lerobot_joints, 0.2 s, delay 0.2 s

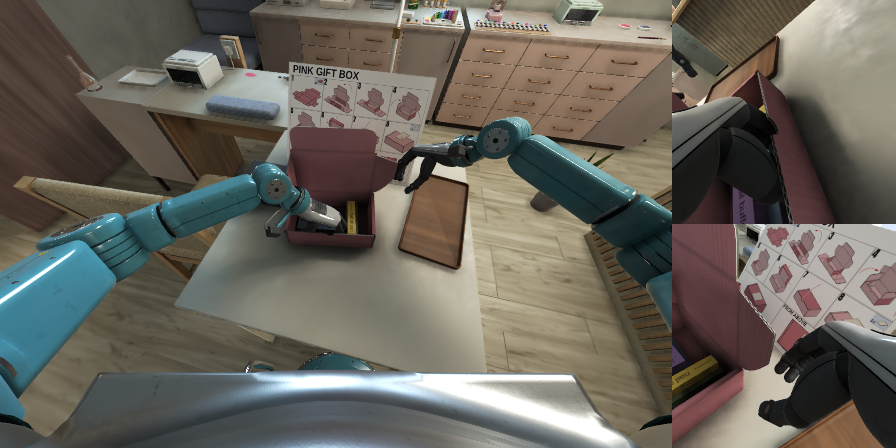R joints 64 47 -58 89 81 -54 23, 568 -176 901, -19 43 -88, 95 31 -6, 36, tips 15 21 125, 21 72 126, 4 72 126. L joints 63 27 -74 90 78 -56 -33, 464 28 798, 0 1 -100, -8 100 1, 36, tips 15 -21 124, 21 -71 125, 4 -72 125. Torso joints 279. Base. Head 0 56. Camera 150 0 1322, 56 0 -83, 0 -100 0
{"right_j1.pos": 63.9, "right_j2.pos": 46.7, "right_j3.pos": -58.2, "right_j4.pos": 89.1, "right_j5.pos": 80.9, "right_j6.pos": -54.0, "right_j7.pos": 22.8, "right_grip.pos": 38, "right_thumb_x.pos": 15.1, "right_thumb_y.pos": 20.9, "right_thumb_z.pos": 124.8, "right_index_x.pos": 20.8, "right_index_y.pos": 72.1, "right_index_z.pos": 125.8, "right_middle_x.pos": 3.6, "right_middle_y.pos": 72.2, "right_middle_z.pos": 125.8, "left_j1.pos": 62.9, "left_j2.pos": 27.5, "left_j3.pos": -74.4, "left_j4.pos": 89.9, "left_j5.pos": 77.7, "left_j6.pos": -55.9, "left_j7.pos": -33.1, "left_grip.pos": 37, "left_thumb_x.pos": 15.1, "left_thumb_y.pos": -21.0, "left_thumb_z.pos": 124.5, "left_index_x.pos": 21.0, "left_index_y.pos": -71.2, "left_index_z.pos": 125.3, "left_middle_x.pos": 4.3, "left_middle_y.pos": -72.4, "left_middle_z.pos": 125.2, "t1.pos": 279.0, "forward.pos": 0.0, "left.pos": 0.0, "turn_left.pos": 0.0, "pan.pos": 0.1, "tilt.pos": 55.9}

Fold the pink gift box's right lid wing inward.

{"right_j1.pos": 61.1, "right_j2.pos": 49.0, "right_j3.pos": -60.4, "right_j4.pos": 98.8, "right_j5.pos": 73.6, "right_j6.pos": -47.9, "right_j7.pos": 29.6, "right_grip.pos": 38, "right_thumb_x.pos": 14.4, "right_thumb_y.pos": 20.6, "right_thumb_z.pos": 124.9, "right_index_x.pos": 20.8, "right_index_y.pos": 72.2, "right_index_z.pos": 125.8, "right_middle_x.pos": 3.6, "right_middle_y.pos": 72.2, "right_middle_z.pos": 125.8, "left_j1.pos": 62.1, "left_j2.pos": 27.2, "left_j3.pos": -74.7, "left_j4.pos": 88.7, "left_j5.pos": 77.3, "left_j6.pos": -55.3, "left_j7.pos": -34.0, "left_grip.pos": 38, "left_thumb_x.pos": 15.2, "left_thumb_y.pos": -21.0, "left_thumb_z.pos": 124.5, "left_index_x.pos": 21.0, "left_index_y.pos": -73.5, "left_index_z.pos": 125.1, "left_middle_x.pos": 4.3, "left_middle_y.pos": -72.8, "left_middle_z.pos": 125.2, "t1.pos": 278.4, "forward.pos": 0.0, "left.pos": 0.0, "turn_left.pos": 0.0, "pan.pos": 0.0, "tilt.pos": 55.9}
